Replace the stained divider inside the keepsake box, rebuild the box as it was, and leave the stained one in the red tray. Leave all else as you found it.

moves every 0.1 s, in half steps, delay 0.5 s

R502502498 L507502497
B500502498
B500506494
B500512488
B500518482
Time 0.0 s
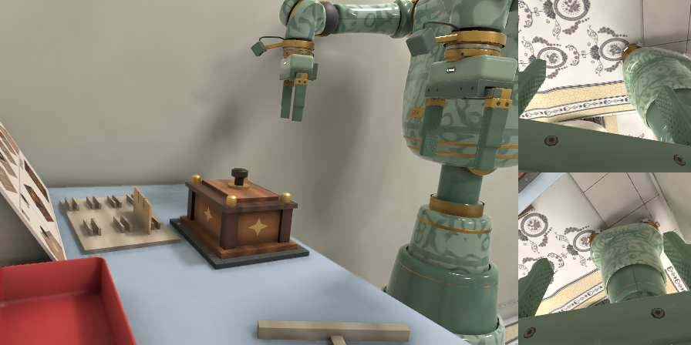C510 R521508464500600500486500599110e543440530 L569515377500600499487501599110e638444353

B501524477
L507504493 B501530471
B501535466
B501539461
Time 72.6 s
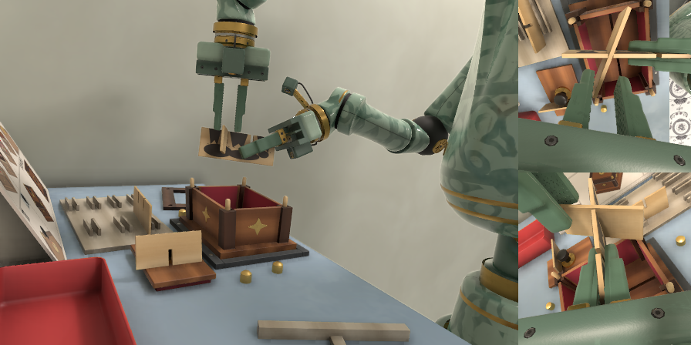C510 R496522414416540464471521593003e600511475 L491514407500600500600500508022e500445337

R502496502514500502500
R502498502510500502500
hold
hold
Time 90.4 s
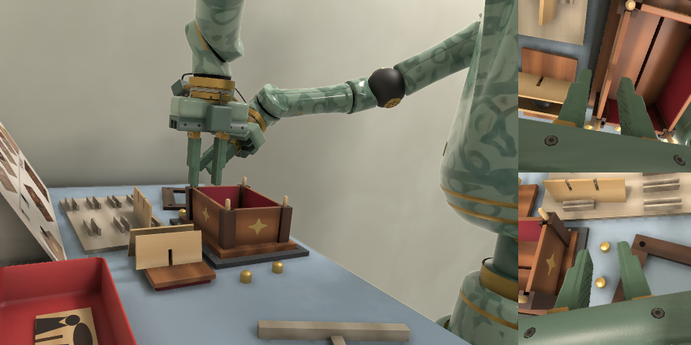C510 R478535438444561445430500571026e577486486 L485535400500600500587500550027e501453335

L502522500
L502532500
L502534500
L502532500500498500500
L502526500
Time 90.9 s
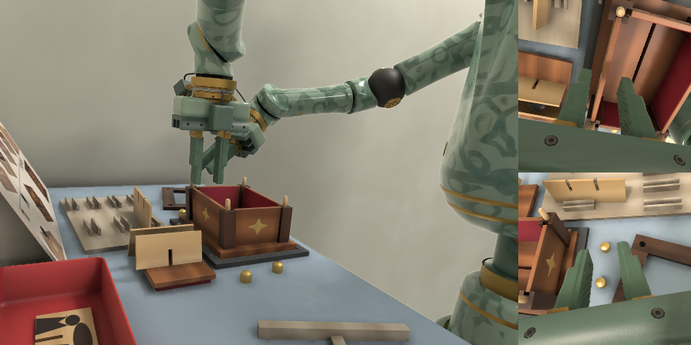C510 R478535438444561445430500571026e577486486 L485535400500600500587500550027e501453335

L502516500
hold
hold
L502502498500500500473
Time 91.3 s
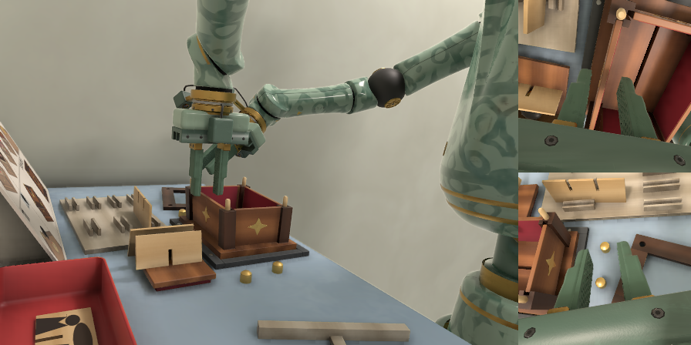C510 R478535438444561445430500571026e577486486 L485541400500600500587500550027e501457337

hold
hold
hold
hold
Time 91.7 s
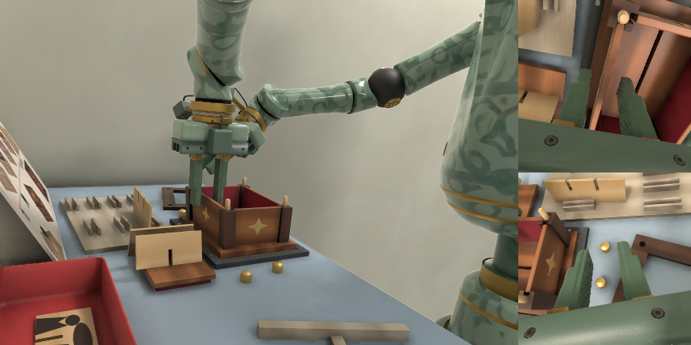C510 R478535438444561445430500571026e577486486 L485544401500600500586500550027e501458337

hold
hold
L502502502
L504502503
L507502505
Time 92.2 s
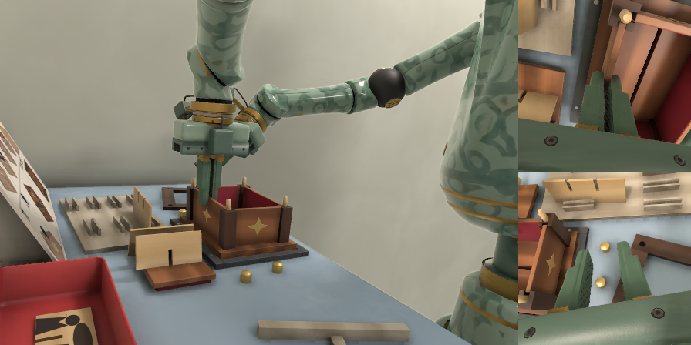C510 R478535438444561445430500571026e577486486 L486544401501600500587499550004e501458337

L509502506
L507506505
L506508503
hold
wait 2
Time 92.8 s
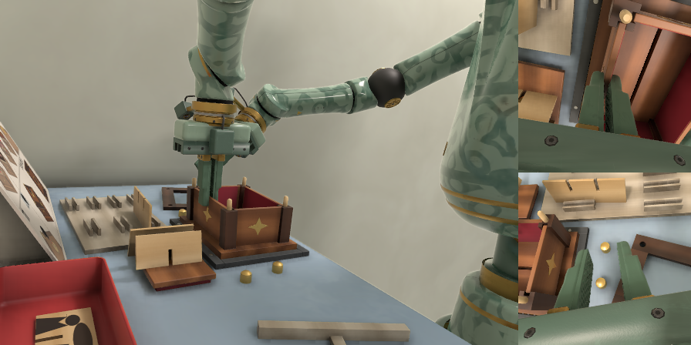C510 R478535438444562445430500571026e577486486 L486544401500600500586500550004e501458338

L506508503
L506506503
L504504501502500498516
hold
hold
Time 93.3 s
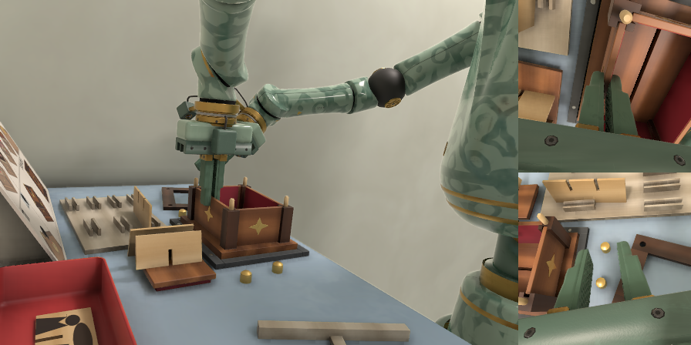C510 R478535438444561445430500571026e577486486 L487544401500600499586500550004e501458338

hold
L500500500
L500490500
L500478500
L502462500
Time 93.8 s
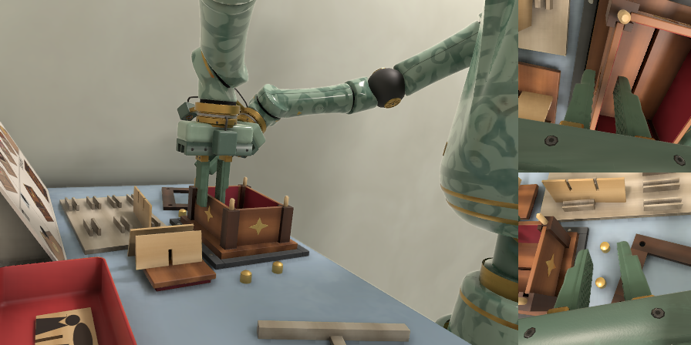C510 R478535438444561445430500571026e577486486 L487544401500600500586500550020e501458338

L503454509500500500540
L505462533500500500540
L508478560500500500540
L510492575500500500540
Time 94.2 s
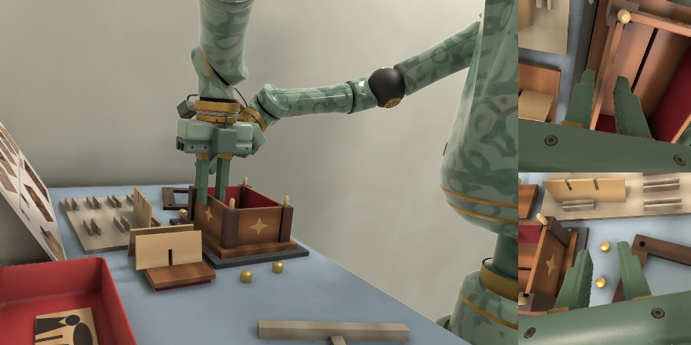C510 R478535438444561445430500571026e577486486 L487542401501600500586499550020e501457337

L510500575500500500540
L508502558500500500511
L506502536
L503502517
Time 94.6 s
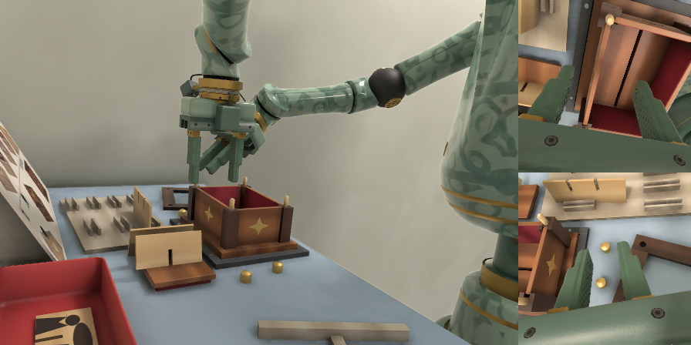C510 R478535438444561445430500571026e577486486 L488534408500600501586499551069e500454341

hold
hold
hold
L500508500
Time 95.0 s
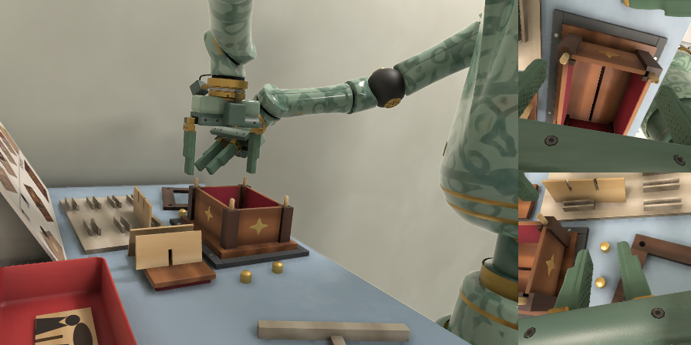C510 R478535438444561445430500571026e577486486 L489534420501600500586499550110e499454352

L500514502
L502518502
L502520500
L502520500
L500518500500500502496
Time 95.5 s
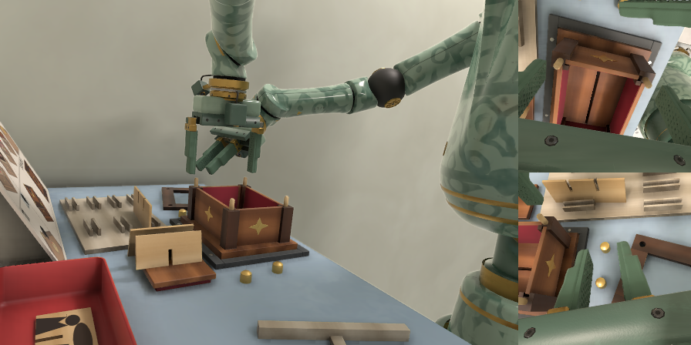C510 R478535438444561445430500571026e577486486 L489534421501600501586499550110e499455353

hold
L498506498
L498502498
L498502498
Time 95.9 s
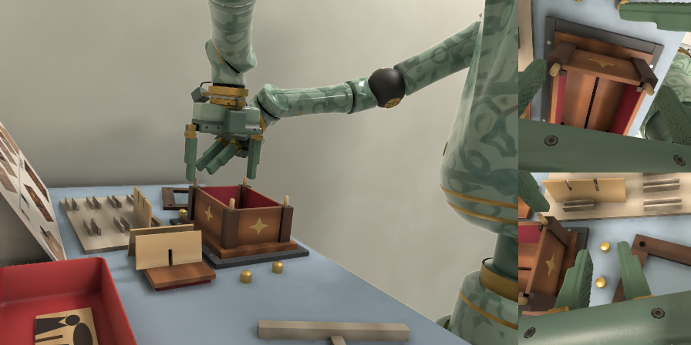C510 R478535438444561445430500571026e577486486 L489537421501600500586499551110e499456354

hold
L500502498500500500494
hold
hold
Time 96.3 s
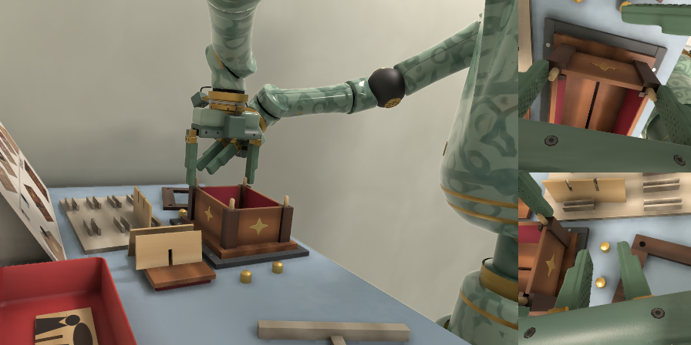C510 R478535438444561445430500571026e577486486 L489539421500600500586500550106e500458354

hold
hold
L500500500
hold
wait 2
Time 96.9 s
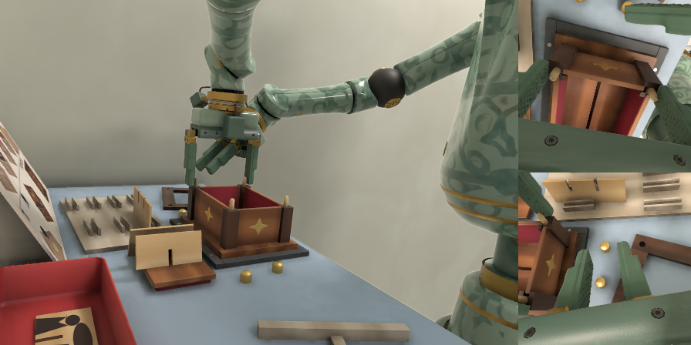C510 R478535438444561445430500571026e577486486 L489539420500600500586500550106e500458354

hold
R514502498 L502502500500500500508
R531502497 L502500500
R560500494500498500500 L502490500
R585500490 L500474500
R610500486 L496448497e495462491
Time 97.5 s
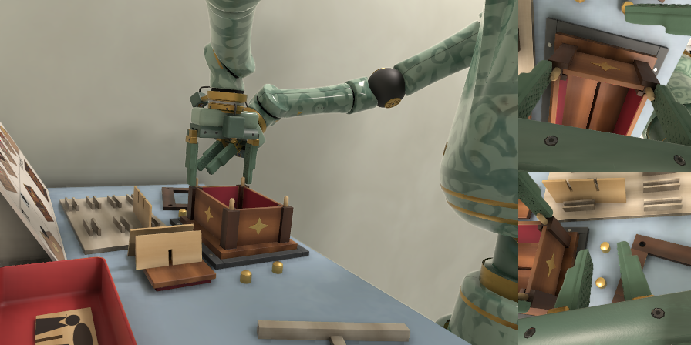C510 R478535438444561445430500571026e577486486 L489539420500600500586500550100e500458354

R622500484 L485432493500500500460e494452487
R618498485 L450452481500502500460
R604502487 L414490471500504500460
R573500490500496500500 L392520466500504500460
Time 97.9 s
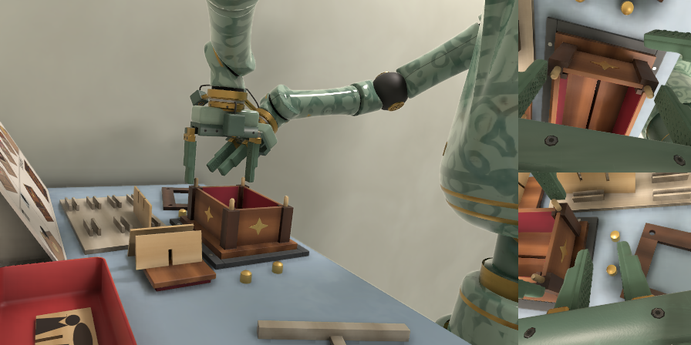C510 R489535437444562445429500571026e585488496 L489537421500600500586500550108e499456354

R546502492 L391538463500504500500
R521502495 L406546468500504500500
L427548476500504500500
L454544484
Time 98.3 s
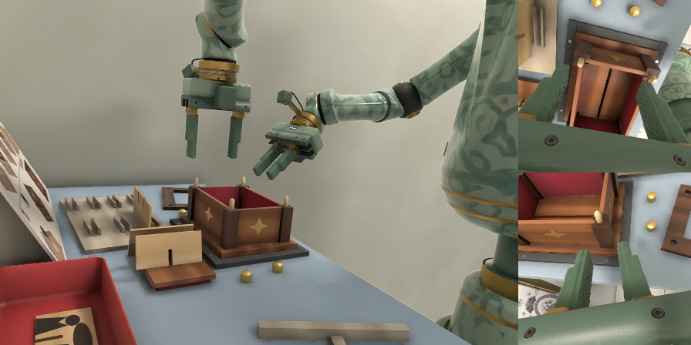C510 R510534435444562445429499571026e597491506 L482527418500600500587500550067e499450351

R502502500 L481536493
L496522497
hold
L500502500
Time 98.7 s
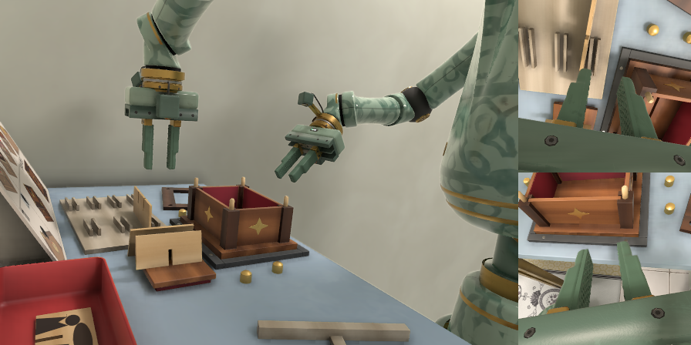C510 R518534434445562444428499570026e605493510 L460535411501600500588499547028e500458355

hold
L500504500
L500510500
L500520498
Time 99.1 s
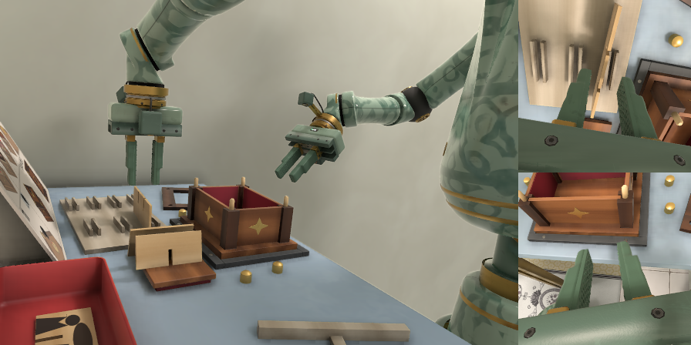C510 R518534434445562444428499570026e605493510 L457540410501600500589499546028e500461357

L500530498
L500536500
L500532500
L500524500
L500514500
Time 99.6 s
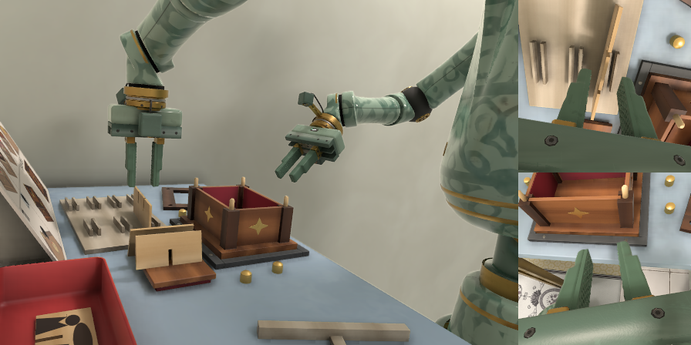C510 R518534434445562444428499570026e605493510 L457542410501600500589499546028e500462358

hold
hold
L502502500500500502472
hold
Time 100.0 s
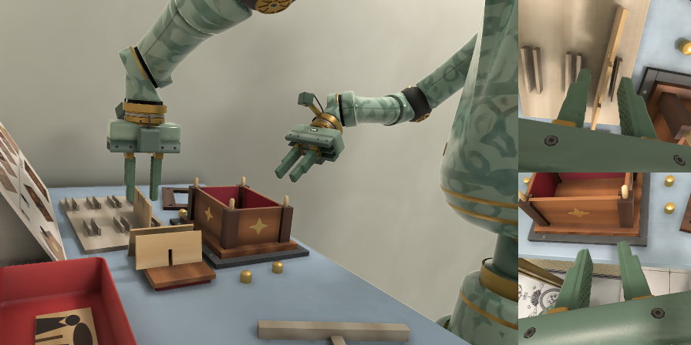C510 R518534434445562444428499570026e605493510 L457547409501600500589499546028e501465360

hold
hold
L500500500
hold
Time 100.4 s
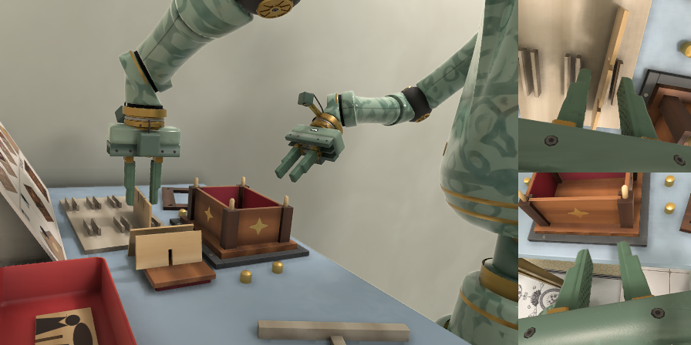C510 R518534434445562444428499570026e605493510 L457548410500600500589500546025e502466360

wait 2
L500486500
L502466498
L509432497e487452469
L523410496e487438455
L558408494500498498500e490436438
L595428488500496498500e496444428
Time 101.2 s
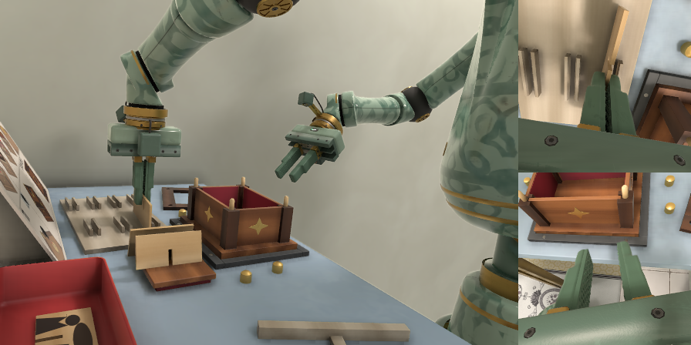C510 R518534434445562444428499570026e605493510 L457548410500600500589500546002e501465360

L624458484498496498500
L635482484498496498500
R500502500 L630500485498496498500
L614510487500496498500
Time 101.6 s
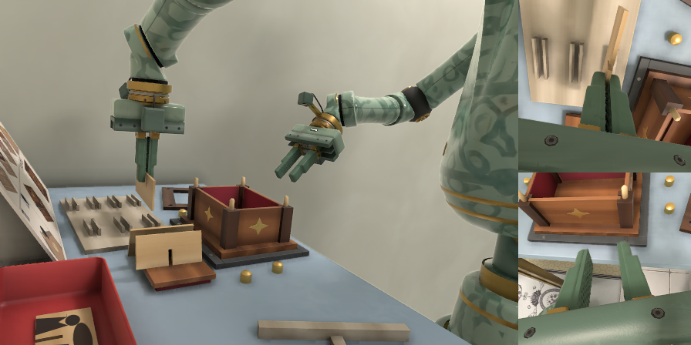C510 R518534434445562444428500570026e605493510 L460533409499600500589501547002e499455350

L577522491500496498500
L537530496
L512524500
L504512501500500498500
